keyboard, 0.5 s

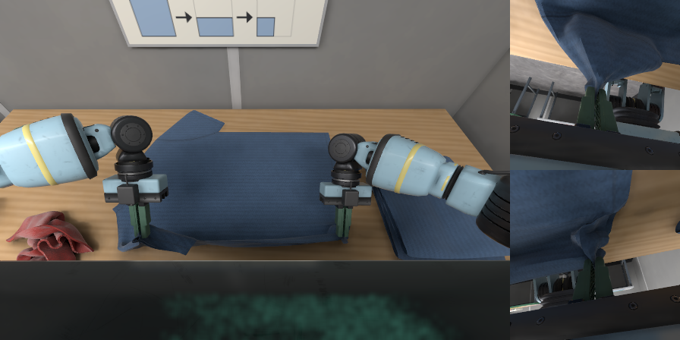R 219 569 250, -1 72 -69, 100 1 0, 4. L -242 487 214, 0 78 -63, 100 -1 0, 4. Base. Head 0 52. Camera 1431, 0 79 62, 100 0 0

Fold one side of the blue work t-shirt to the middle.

R> r1 w26 k2 x1 L> r8 w56 k3 x1
